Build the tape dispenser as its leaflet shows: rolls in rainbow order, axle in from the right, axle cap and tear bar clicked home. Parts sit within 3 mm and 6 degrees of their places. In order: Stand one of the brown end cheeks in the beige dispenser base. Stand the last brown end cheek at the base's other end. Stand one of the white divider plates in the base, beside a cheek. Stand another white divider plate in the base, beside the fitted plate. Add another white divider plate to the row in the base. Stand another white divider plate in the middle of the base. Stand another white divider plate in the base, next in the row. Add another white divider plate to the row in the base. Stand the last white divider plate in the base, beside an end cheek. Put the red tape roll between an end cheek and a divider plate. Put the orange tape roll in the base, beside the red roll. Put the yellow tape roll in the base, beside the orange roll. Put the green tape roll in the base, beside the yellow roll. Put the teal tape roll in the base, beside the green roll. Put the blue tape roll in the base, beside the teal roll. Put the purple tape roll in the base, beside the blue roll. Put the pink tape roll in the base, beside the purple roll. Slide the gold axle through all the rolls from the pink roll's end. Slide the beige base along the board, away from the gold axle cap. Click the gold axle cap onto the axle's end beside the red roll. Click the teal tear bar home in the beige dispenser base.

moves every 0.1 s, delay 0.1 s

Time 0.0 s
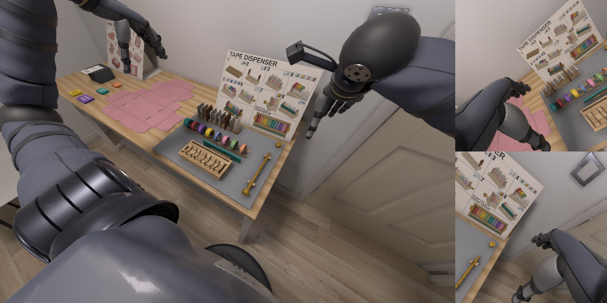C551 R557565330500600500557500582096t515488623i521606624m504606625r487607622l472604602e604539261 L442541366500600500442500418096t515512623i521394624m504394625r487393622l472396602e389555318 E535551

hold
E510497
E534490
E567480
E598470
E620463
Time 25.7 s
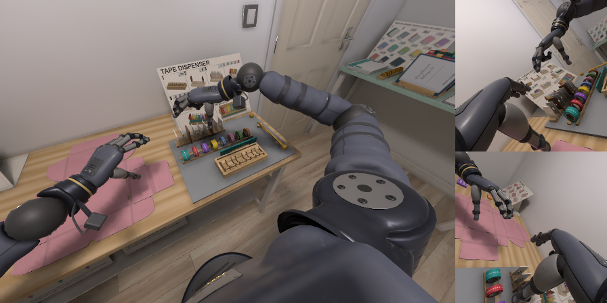C549 R470577355459591503409459506096t515488623i523606624m506606625r490541566l479540560e586564335 L433588323526570567475571435096t515512623i521394624m504394625r487393622l472396602e370578209 E466549

R499502503501497498500t500501501i500497501m500498500 L506502500t500499500i500501500m500502500r500502500l500501501
R498503506501493497500t500510501i500487501m500490500 L514504501t500490501i500510501m500510500r500510500l500507504
R497504508501492496500t500511501i500485501m500488500 L516505502t500489501i500513501m500512500r500512500l500508504
R497505508501492496500t500515501i501488500m500488500 L516505502t500485501i500514501m500512500r500512500l501508504
R497505508501492496500t500513500i501490500m500488500 L516505501t500487500i500512500m500512500r500512500l501509504
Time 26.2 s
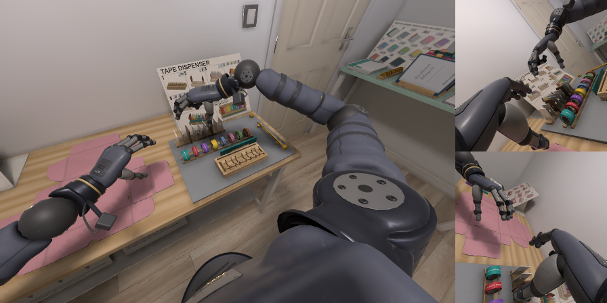C549 R469578358464593500407464497081t515498624i523592626m506596625r490541566l479540560e580566338 L439590323526570567475571435082t515502624i521406625m504404625r488404622l472403606e373583212 E466549

R497504507501492496500t500513500i500489500m500488500 L516504501t500488500i500511500m500512500r500512500l500508503
R497504507501492496500t500512500i500489500m500488500 L516504501t500488500i500511500m500512500r500512500l500510502
R497504507501493496500t500512500i500489500m500488500 L516505501t500488500i500512500m500512500r500512500l500513500
R497504507501493496500t500510500i500488500m500488500 L516506501t500490500i500512500m500512500r500512500l500511500
R497504507501492496500t500509500i500487500m501488500 L516505502t500491500i500513500m500512500r500512500l500510500
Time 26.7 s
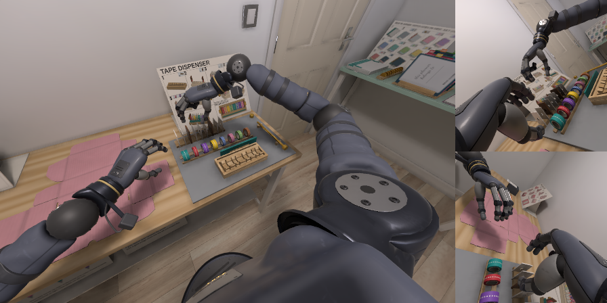C549 R468581361471596497406471482044t515517624i524575626m506577625r490541566l479540560e572567342 L448592324526570567475571435044t515483624i521424626m504423625r488423622l473420609e377591217 E466549

R497504507501492496500t500509500i500488500m501488500 L516504502t500491500i500513500m500512500r500512500l500512500
R497504508501492496500t500510500i500494500m500495500 L516505502499500499500t500490500i500513500m500512500r500512500l500511500
R497504508501492496500t500505500i500497500m500494500 L517505501t500490500i500507500m500511500r500511500l500512500
R497505507501492496500t500504500 L516505501500500500500t500490500i500505500m500506500r500506500l500505500
R497505507501492496500t500502499i500497499m500498499l500500499 L516505501t500496500m500504500r500503500l500506500
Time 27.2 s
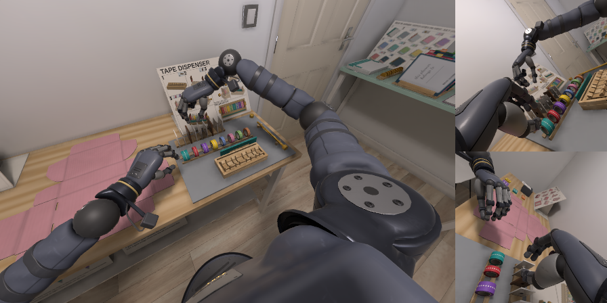C549 R466584366479598494408479467019t515529625i524563626m506564626r490541566l479540560e562567345 L457595325526570566476571434013t515469625i521441626m504441626r487441622l472437610e383598222 E466549

R497504507501492496500t501511497i499494498m499495498r500500498l500500498 L516505501t500496500
R497504507501493496500t500502500i500500499m500499500r500499500l500499500 L516505502t500496498i500503498m500502499e509508510
R498503506501493496500i500502501m500500501 L514504502t500498500i500500499m500500499
R499502503r500500501 L508502501i500499500
hold
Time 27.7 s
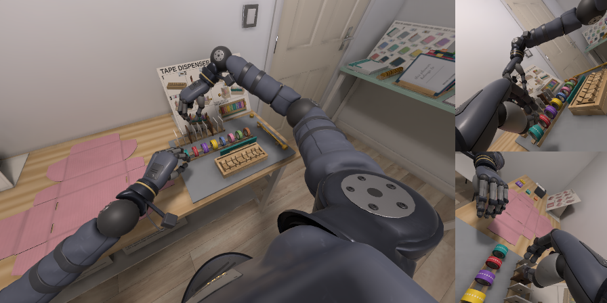C549 R466586369487599493412485454012t515534624i524561625m506561625r490540566l478539560e554566347 L465597326526570566475571434003t515463624i521445625m504444625r487442622l472441609e387602227 E466549

hold
Lm500500501
R498501501
R492507507500499499500
R485514513
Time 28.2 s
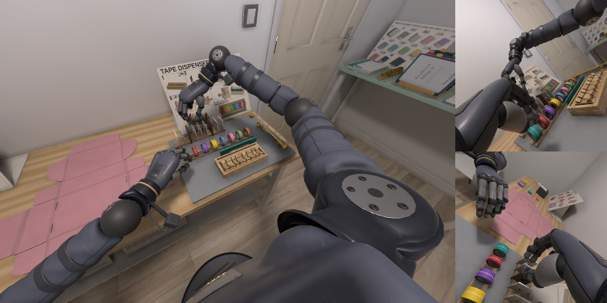C549 R465586370488599494413486454014t515532624i524562626m506561625r490540566l478539560e554566347 L465598326526570566475571434005t515464625i521443625m504443626r487442622l472441609e387602227 E466549

R479521517501500499500
R478526519 L500500500
R483526514
R490525508e488504499
R496522504
